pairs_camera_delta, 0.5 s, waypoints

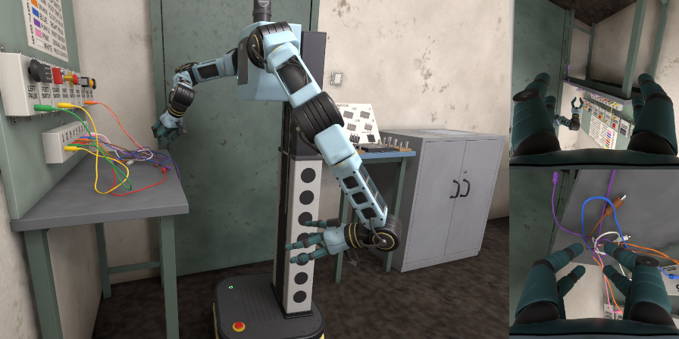R -372 -129 1185, -51 65 57, -63 17 -76, 26, tips 18 -21 131, 19 21 131, -19 21 131, -19 -21 131. L 131 197 801, -77 24 59, -52 31 -80, 112, tips 19 66 131, 19 -66 131, -19 -66 131, -19 66 131. Base. Camera 1101, 2 -97 -24

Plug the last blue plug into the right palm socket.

R: position x=-18 y=-7 z=+13 rotation rx=+0.4 ry=-0.6 rz=+0.3 grip=+1 thumb thumb_x=+0 thumb_y=+0 thumb_z=-1 index index_x=+0 index_y=+0 index_z=+0 middle middle_x=+0 middle_y=+0 middle_z=+0 ring ring_x=+0 ring_y=+0 ring_z=+0 | L: position x=+0 y=+0 z=+0 rotation rx=-0.1 ry=+0.0 rz=+0.0 thumb thumb_x=+0 thumb_y=+0 thumb_z=+0 ring ring_x=+0 ring_y=+0 ring_z=+0 | base forward=+0 left=+0 turn_left=+0.0
